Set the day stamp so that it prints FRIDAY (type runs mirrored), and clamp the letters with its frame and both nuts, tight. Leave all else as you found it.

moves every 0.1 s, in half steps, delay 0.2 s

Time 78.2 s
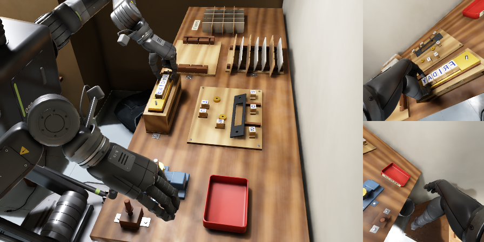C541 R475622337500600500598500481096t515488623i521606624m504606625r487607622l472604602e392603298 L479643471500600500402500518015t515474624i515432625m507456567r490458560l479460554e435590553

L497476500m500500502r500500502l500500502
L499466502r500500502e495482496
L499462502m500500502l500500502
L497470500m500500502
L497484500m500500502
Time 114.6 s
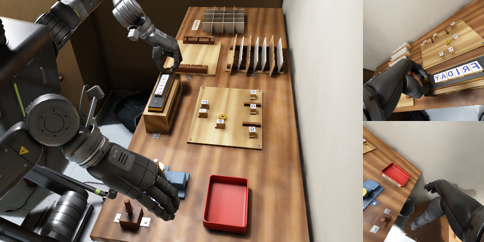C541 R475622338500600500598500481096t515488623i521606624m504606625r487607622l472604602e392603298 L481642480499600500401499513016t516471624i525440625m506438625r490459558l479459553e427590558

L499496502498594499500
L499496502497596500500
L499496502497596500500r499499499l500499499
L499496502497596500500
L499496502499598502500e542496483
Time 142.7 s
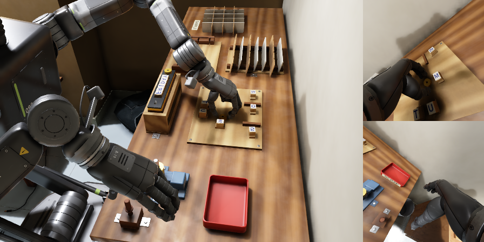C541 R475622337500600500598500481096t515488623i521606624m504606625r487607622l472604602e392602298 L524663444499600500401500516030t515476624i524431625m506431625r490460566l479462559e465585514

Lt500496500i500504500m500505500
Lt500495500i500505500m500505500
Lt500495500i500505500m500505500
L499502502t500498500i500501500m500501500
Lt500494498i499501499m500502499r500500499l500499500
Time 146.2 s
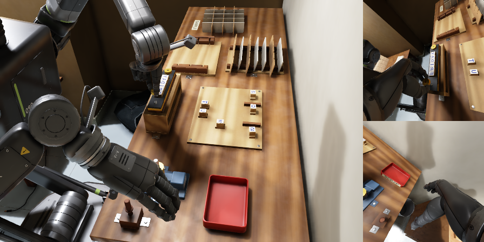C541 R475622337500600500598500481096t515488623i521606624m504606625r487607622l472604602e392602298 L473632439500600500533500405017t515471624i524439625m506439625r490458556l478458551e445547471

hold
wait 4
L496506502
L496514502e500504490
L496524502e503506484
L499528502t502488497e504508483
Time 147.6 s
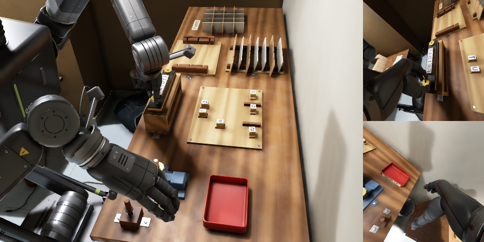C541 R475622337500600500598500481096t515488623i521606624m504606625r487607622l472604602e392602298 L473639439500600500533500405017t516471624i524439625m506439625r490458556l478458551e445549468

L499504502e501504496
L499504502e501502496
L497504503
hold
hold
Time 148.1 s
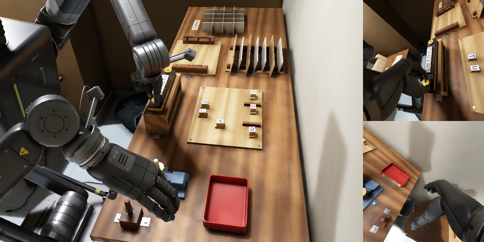C541 R475622337500600500598500481096t515488623i521606624m504606625r487607622l472604602e392602298 L473641439500600500532500405017t516471624i524439625m506439625r490458556l478458551e446549467

hold
L497500503500546500500t501486496i499507498m499507497e516508528
L497500503500592500500e537520563
L500500503500620500500e541526580
L500500503498620499500t499486496e536528583
L499498502498622499500
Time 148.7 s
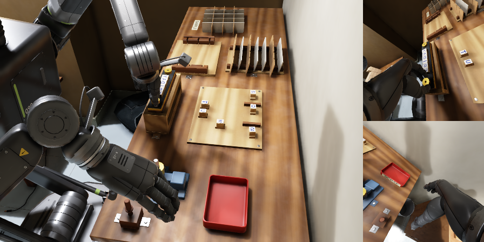C541 R475622337500600500598500481096t515488623i521606624m504606625r487607622l472604602e392602298 L473641439500600500494500400016t517470624i524439625m506440625r490458556l478458551e451552477

L500498500500620500500
L500498500500620500500
L499498502500618500500
L499500502498618499500e490522615
L497500500498618499500
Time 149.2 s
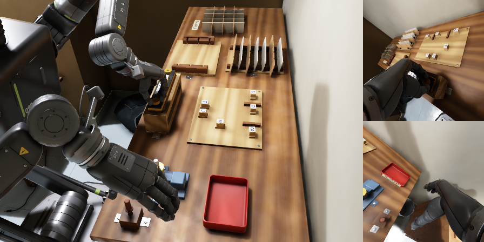C541 R475622337500600500598500481096t515488623i521606624m504606625r487607622l472604602e392602298 L473641439499600500415500448016t515470624i524439625m505439625r490458556l478458551e453554494

L497498500498616499500e479544622
L497500500500612500500
L497498500500600500500
L497500500500586500500e481538565
L496500502500578500500
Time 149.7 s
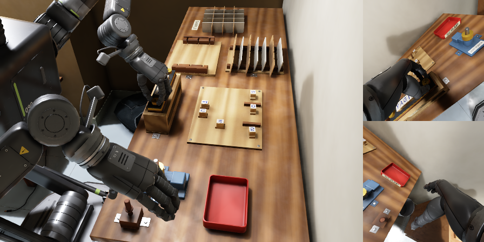C541 R475622337500600500598500481096t515488623i521606624m504606625r487607622l472604602e392602298 L473641438500600500415499552016t515470624i524439625m505439625r490458556l478458551e448565527

L497498500498574499500e498544537
L497498500498574499500e514570534
L499498502498574499500e524590527
L499498502500578500500e533598514
L497498500500586500500e540598491
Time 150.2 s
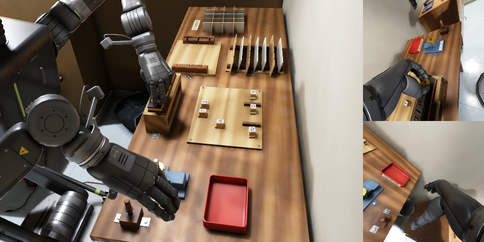C541 R475622337500600500598500481096t515488623i521606624m504606625r487607622l472604602e392602298 L473641438500600500465500594016t514470624i524439625m505439625r490458556l478458551e449579537

L497500500500596500500
L496500502500608500500
L496498502500612500500t501489497i499505498m500506498
L497498500498580499500t500496499i500502499m500502499
L497498500498536499500t500501500i500499500m500499500
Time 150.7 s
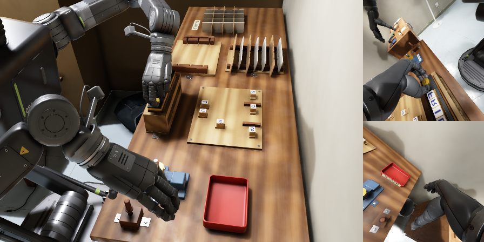C541 R475622337500600500598500481096t515488623i521606624m504606625r487607622l472604602e392602298 L473641438500600500535500594016t515470624i524439625m505439625r490458556l478458551e457595532

Lm500498500
Lt499501500i500498500m500498500
Lt500501500i500497500m500498500
Lt500501500m500498500
hold
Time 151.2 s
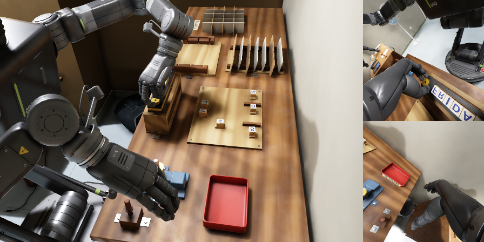C541 R475622337500600500598500481096t515488623i521606624m504606625r487607622l472604602e392602298 L472641438500600500566500575021t515473624i524438625m505437625r490458556l478458551e462597525

L499498502500478500500
L499496502500436500500e470482543
L499496504500402500500
L497496503500396500500i500499500m500499500r500500501l500500501e452458556
L497496503500402500500t500499500r500500503l501502503
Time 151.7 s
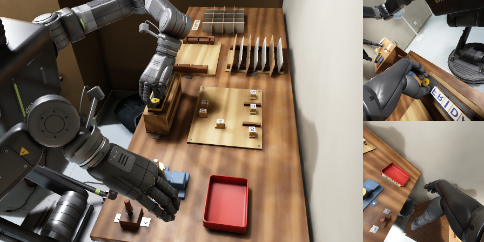C541 R475622337500600500598500481096t515488623i521606624m504606625r487607622l472604602e392602298 L473641438500600500542500591023t515474624i524435625m505435625r490458556l478458551e457594532

L500496500500410500500i500499500m501499500r500501503l501503504
L500498500498414499500m501499500r500502507l500501504
L497498500498418499500l500501502e489462494
L497496500498414499500r500500504l500500502e497450482
L499496502500414500500r500500502l501500502
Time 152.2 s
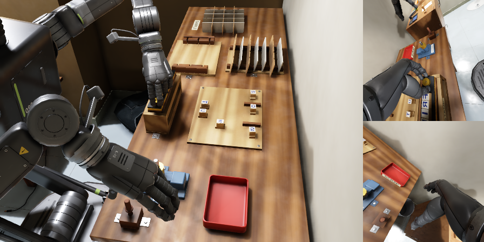C541 R475622337500600500598500481096t515488623i521606624m504606625r487607622l472604602e392602298 L473641439500600500464500593024t515473624i524434625m506434625r490459562l478460555e450585538

L500498500500412500500r500500502e519452451
L500500500499404502500l501500502
L500498500500396500500l500500502e534448407
L500496500500388500500
L499498502500382500500e532454374
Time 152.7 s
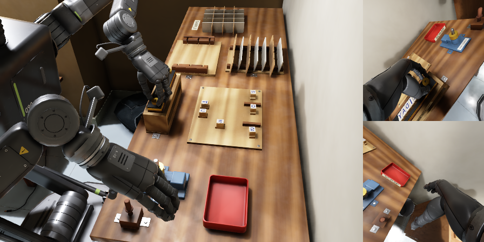C541 R475622337500600500598500481096t515488623i521606624m504606625r487607622l472604602e392602298 L473641439499600500409500540024t515473624i524434625m506434625r490460566l479461558e455573524

L499498502500378500500
L499498502502378501500
L496498502502380501500e507478393
L496500502502382501500e486458399
L496498502502380501500t501499500e482462414
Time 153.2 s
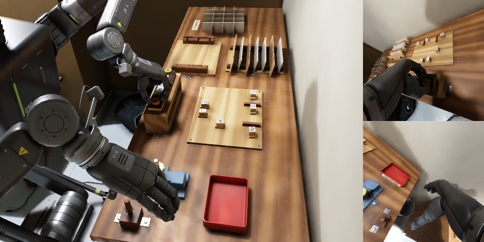C541 R475622337500600500598500481096t515488623i521606624m504606625r487607622l472604602e392602298 L473641439500600499418500443024t514473625i524434625m506434625r490460566l478460559e460565495

L496498502500382500500e489482434
L495502503500392503500e465460426
L497502503500402503500e431432404
L500496500498418499500i499504500m500505500e424436403
L500496500500442497500e448466430
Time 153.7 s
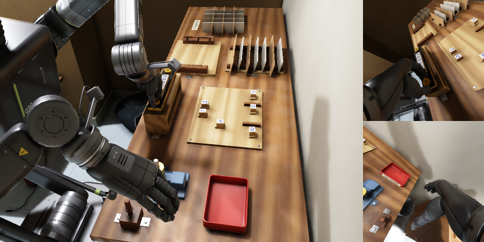C541 R475622337500600500598500481096t515488623i521606624m504606625r487607622l472604602e392602298 L472642439499600501503501400024t515474625i524434625m506434625r490460566l478460559e451553474

L499498502498468499500i500504500m500505500e476488463
Li500499500m500505500
L497500503499520502500t500497499i500501499m500501499e507504511
L497500503500566503500t501492498i499503499m500502498r500500499l501500499e526512544
L497500503502602501500t501488497i499505499m500504498r500500497l501500497e545524575
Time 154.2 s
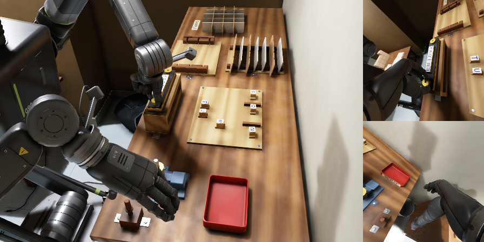C541 R475622337500600500598500481096t515488623i521606624m504606625r487607622l472604602e392602298 L473641439500600500538500407020t515473625i524437625m506439626r490460566l478460559e445549466

L500498503498618499500i499505499e545528585
L500498503498620499500t500488497i499506499m500504499r500500497e536528586
L499498502498622499500t500487496i499507498m500505498r500500497l501499498e531534589
L500498500498622499500l501499498
L500498500498622499500r500500497l500500498
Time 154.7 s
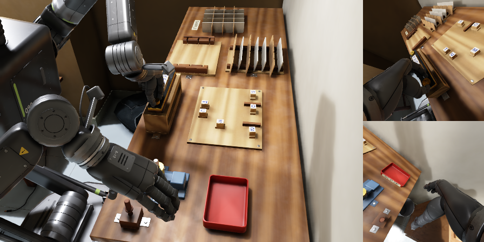C541 R475622337500600500598500481096t515488623i521606624m504606625r487607622l472604602e392602298 L473641439499600500451500413017t516471624i523437625m506440625r490460562l479460556e454555486

L500498500498622499500t499487497r500499497l500500498e489512606
L498498499500622500500
L498498499500620500500r500499497l500499498e481538626
L497498500500616500500
L497498500498608499500e472548608
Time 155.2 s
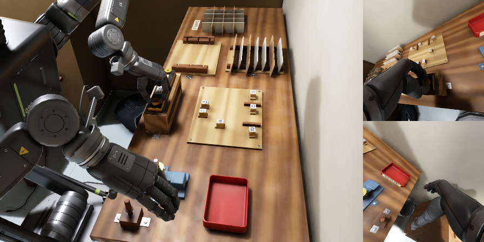C541 R475622337500600500598500481096t515488623i521606624m504606625r487607622l472604602e392602298 L473641439499600500400499501017t514470624i524438625m506439625r490459559l479460553e453561514

L497498500498596499500t502488496r500499499l500499499
L497498500498586499500
L497498500500580500500
L497498500500578500500t502489497r499499499e501548534
L497498500498578499500t502492498i499505498m499504498e514574527
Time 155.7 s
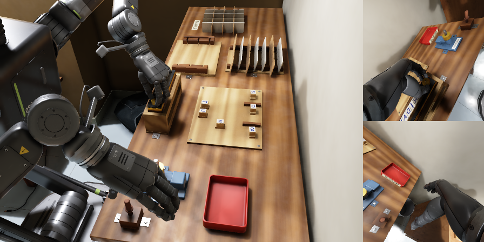C541 R475622337500600500598500481096t515488623i521606624m504606625r487607622l472604602e392602298 L473641439500600500431500572017t514470624i524438625m506439625r490458556l478458551e448570532

L497498500498578499500e526594519
L497498500500584500500e537604499
L497498500500592500500t501491498i500505499m500503499e543606481
L496498502500602500500
L496498502500612500500
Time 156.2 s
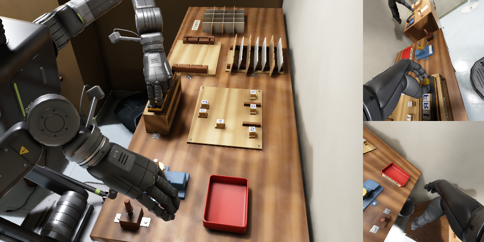C541 R475622338500600500598500481096t515488623i521606624m504606625r487607622l472604602e392602298 L473641438500600500491500600017t515471624i523437625m505439624r489457556l478458551e452589537

L496498499500600500500t500496499i499503499m500502499
L496498499498558499500t500501500i499500500m500501500
L496498502498520499500t500501500i499499500m500499500
Lt500501500i500497500m500498500
Lm500498500
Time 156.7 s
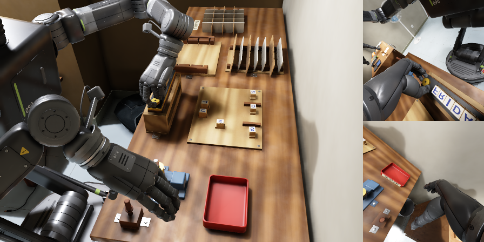C541 R475622337500600500598500481096t515488623i521606624m504606625r487607622l472604602e392602298 L473641438500600500565500576018t516472624i524438625m505439625r489457556l478458551e462601525

hold
hold
L499496502501454498500
L499496502501410498500
L497494503500392500500e454472563
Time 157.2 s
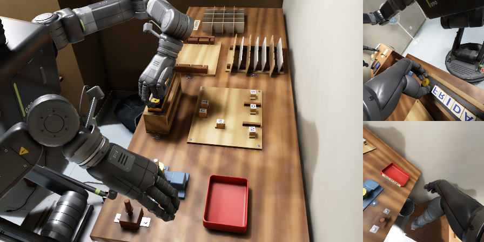C541 R475622337500600500598500481096t515488623i521606624m504606625r487607622l472604602e392602298 L473642438500600500558500582022t516473624i524435625m505437625r489457556l478458551e461601527

L497496503497398500500e456458552
L499496502497406500500
L500498500500408500500
L500498500500410500500m500501499
L500498500500410500500e500458487
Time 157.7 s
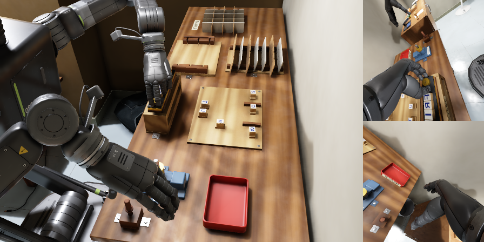C541 R475622337500600500598500481096t515488623i521606624m504606625r487607622l472604602e392602298 L473641439500600501475499597022t516473624i524435625m505437625r489457556l478458551e452592538

L499498502498412499500
L497496500500408500500e522456456
L497498500500400500500
L500498500500390500500e543448406
L500498500500384500500
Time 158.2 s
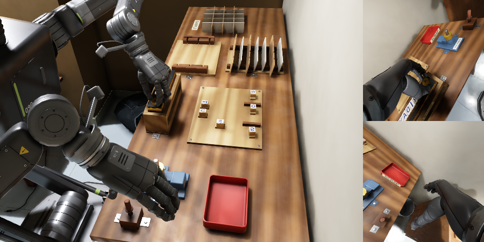C541 R475622337500600500598500481096t515488623i521606624m504606625r487607622l472604602e392602298 L473641439500600500418499557022t516473624i524435625m505437624r489457556l478458551e454585534

L500496500500382500500
L499498502500380500500e528462373
L496500502502380501500e508446378
L496498502502380501500m500499500r500500501e485424382
L496496502502378501500e473426391
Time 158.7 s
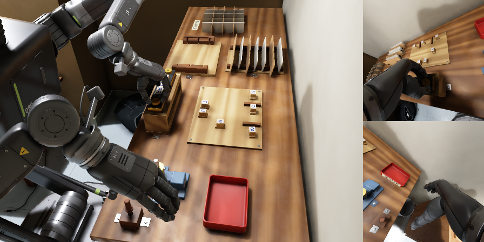C541 R475622337500600500598500481096t515488623i521606624m504606625r487607622l472604602e392603298 L473641439500600499412499453022t516473624i524435625m505437624r489457556l478458551e463571502

L497496503502378501500e476450412
L497498503502382501500m500499501r500501501l500501501e486478432
L497500503502392501500t499500500m500498501r500502503l501502503e459452420
L497504503502400501500i500499500l500501502e428428398
L497496500498418499500t499499500i500504500m501504500r500501508l501502507e424436403
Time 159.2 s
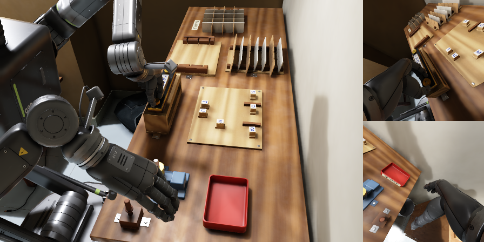C541 R475623337500600500598500481096t515488623i521606624m504606625r487607622l472604602e392603298 L473642439499600501495501400023t516473624i524435625m505435625r490459558l478459552e456558479

L498496499498444499500t500499500e450468434
L499498502497470500500m501505500l501501505e478490467
Li500499500m500505500
L499500504499524502500t500495499i499502499m500502499e510504513
L497500503502570501500t501490498i499504499m500503498r500500498l500500498e528512545
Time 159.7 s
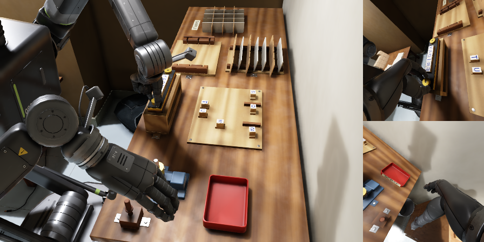C541 R475622337500600500598500481096t515488623i521606624m504606625r487607622l472604602e392602298 L473641439500600500539500408020t515473625i524437625m507439626r490460566l479461559e444549465

L497500503500604500500t501485496i499507498m500505497r500500497l501500497e545526578
L499500502498620499500t501487496e545530588
L500498503498622499500t500487496i499507498r500500497l501499497e536530586
L500498503498620499500r500500497e528530587
L502498501498620499500l500500498
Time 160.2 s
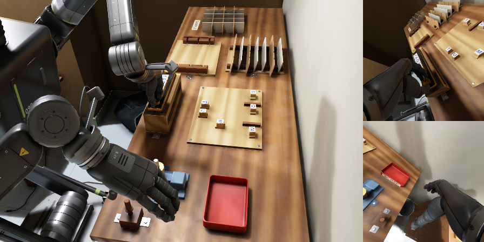C541 R475622337500600500598500481096t515488623i521606624m504606625r487607622l472604602e392602298 L473642439499600500467500406016t516470624i524437625m507440625r490460563l479461557e451552478

L500498500498622499500r500499497l500500498
L500498500500622497500
L500498500501622498500r500499497l500499498e485526617
L498498499500620500500
L497498500500616500500e475548624
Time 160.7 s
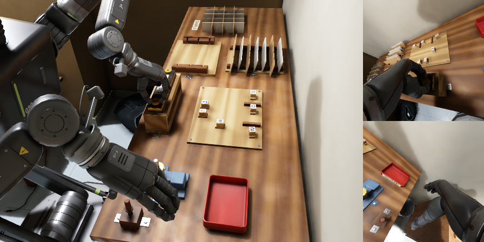C541 R475622337500600500598500481096t515488623i521606624m504606625r487607622l472604602e392602298 L473642439500600500400500492016t515470624i523438625m507439625r490459558l478460553e454559508

L497498500498608499500r500499498l500499499
L497498500498594499500e474542580
L497498500498584499500
L497498500500580500500
L498498499500578500500e502548532
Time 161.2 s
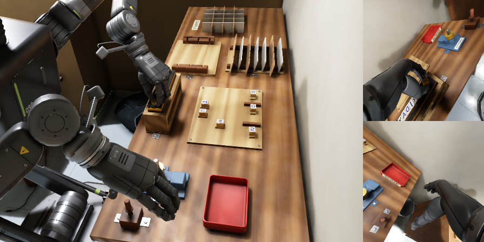C541 R475622337500600500598500481096t515488623i521606624m504606625r487607622l472604602e392602298 L473642439500600500431500573016t514470624i523438625m507439625r490458556l478459551e448570532

L498498499500576500500e517574527
L497498500498576499500e526594519
L497498500500582500500e535606505
L497498500500592500500e542602483
L496498502500602500500e547584461
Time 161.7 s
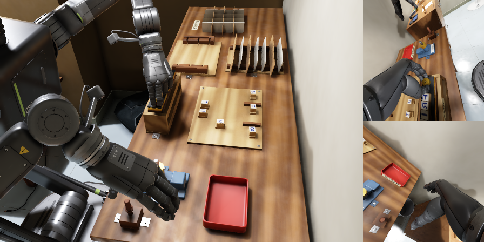C541 R475622338500600500598500481096t515488623i521606624m504606625r487607622l472604602e392602298 L473642438500600500484500599016t514470624i523438625m507439625r490458556l478459551e450583537

L496498502500612500500
L494498501500598500500t501493499i500504499m500503499
L496496502498558499500t500499500i500501500m500501500
L496498502t500501500i500499500m500499500
Lt500501500i500498500m500498500
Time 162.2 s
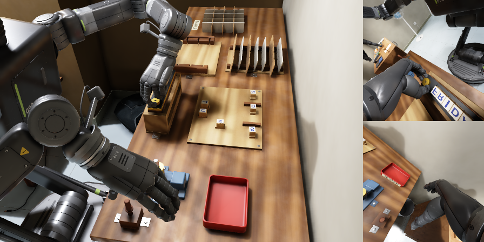C541 R475622337500600500598500481096t515488623i521606624m504606625r487607622l472604602e392603298 L473642438499600500563500578017t514471624i524438625m507439625r490458556l478459551e462601527

Lt500501500i500498500m500498500
hold
Lt501500499m500499500
hold
L499498502500500500500
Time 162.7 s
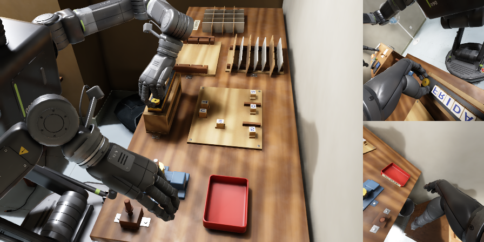C541 R475622337500600500598500481096t515488623i521606624m504606625r487607622l472604602e392602298 L473642438500600500565500576022t514473624i524435625m507437625r490458556l478459551e462602525

L499496502500480500500e490490515
L499496502500436500500
L499496502500404500500
L497496503500396500500e454466560
L499496502500402500500
L499496502498406499500t500499501e469454526
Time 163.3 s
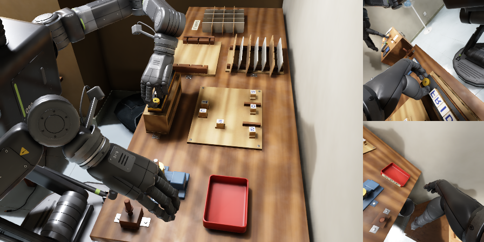C541 R475622337500600500598500481096t515488623i521606624m504606625r487607622l472604602e392602298 L473641438500600500525500597022t515473623i524435625m507436625r490458556l478459551e456598535

L497498500497410500500
L497496500497412500500i500499500m500498500r500501502l501501502
L499498502500412500500r500502503l501501504e505462481
L500498500500410500500r500502503
L500498500500404500500r500500502l500500502e528454443
